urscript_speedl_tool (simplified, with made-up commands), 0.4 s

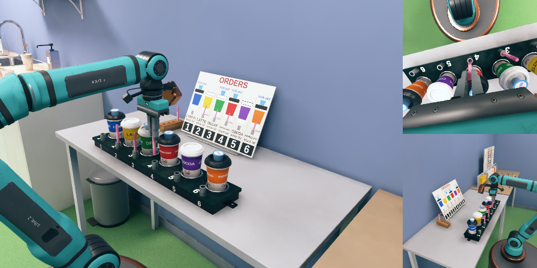R -151 398 985, 0 100 0, -72 0 70, 9. Base. Camera 572, 1 37 93, 100 -2 0

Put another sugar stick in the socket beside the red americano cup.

speedl(in_tool([0.000, 0.000, 0.008, 0.00, 0.00, 0.00]), a=5)
rq_move(240)
set_base([0.000, 0.000, 0.000])
